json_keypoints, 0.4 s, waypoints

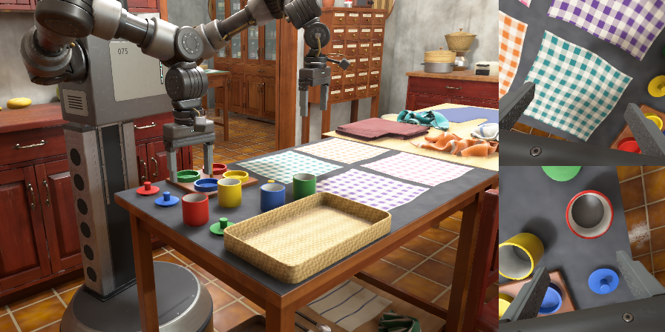R 504 -185 102, 0 0 -100, -28 -96 0, 82. L 588 255 196, 0 0 -100, 0 -100 0, 110. Base. Camera 1182 -866 418, -57 76 -30, 80 59 -1
{"right": {"points": [504.7, -185.2, 221.8, 518.3, -136.3, 101.7, 490.1, -234.3, 101.9]}, "left": {"points": [587.8, 255.3, 316.3, 587.8, 190.3, 196.3, 587.7, 320.3, 196.3]}, "base": [0.0, 0.0, 0.000]}

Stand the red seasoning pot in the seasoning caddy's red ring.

{"right": {"points": [540.5, -215.0, 204.9, 565.4, -170.6, 84.9, 516.7, -260.2, 84.9]}, "left": {"points": [587.7, 255.2, 316.3, 587.7, 190.1, 196.3, 587.7, 320.1, 196.3]}, "base": [0.2, 0.0, 0.000]}
